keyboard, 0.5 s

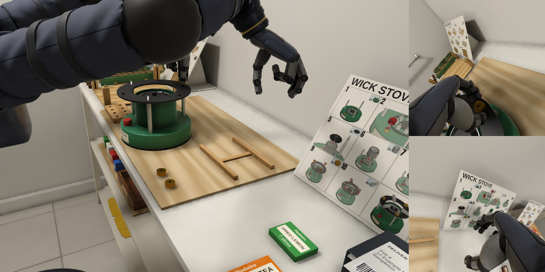R 162 218 695, 0 100 1, 99 0 -13, 56, tips 15 11 124, 24 82 125, 6 82 126, -10 40 66, -21 39 60. L -63 294 1024, 1 100 1, 6 0 -100, 29, tips 15 -25 124, 24 -69 125, 6 -68 125, -10 -40 66, -22 -39 60. Base. Camera 479, 1 43 90, 100 -2 0

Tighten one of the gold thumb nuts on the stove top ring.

L> q18
